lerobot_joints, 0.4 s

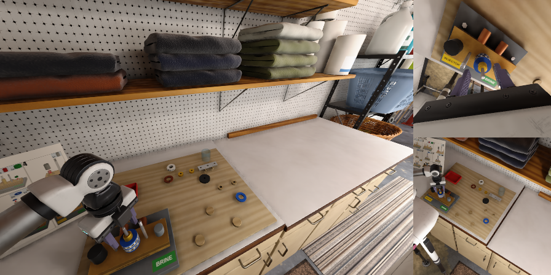R joints -91 102 68 137 66 96 85, 525 101 136, 0 0 -100, 71 -70 0, 54. Torso joints 675. Base. Camera 253 -35 557, 79 -33 -51, -39 -92 0
{"j1.pos": -90.8, "j2.pos": 101.8, "j3.pos": 68.1, "j4.pos": 136.5, "j5.pos": 65.8, "j6.pos": 95.8, "j7.pos": 85.1, "grip.pos": 49, "t1.pos": 675.3, "forward.pos": 0.0, "left.pos": 0.0, "turn_left.pos": 0.0}

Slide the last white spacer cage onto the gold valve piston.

{"j1.pos": -83.0, "j2.pos": 107.6, "j3.pos": 65.8, "j4.pos": 127.4, "j5.pos": 61.1, "j6.pos": 97.3, "j7.pos": 84.4, "grip.pos": 62, "t1.pos": 674.7, "forward.pos": -0.1, "left.pos": 0.0, "turn_left.pos": 0.0}
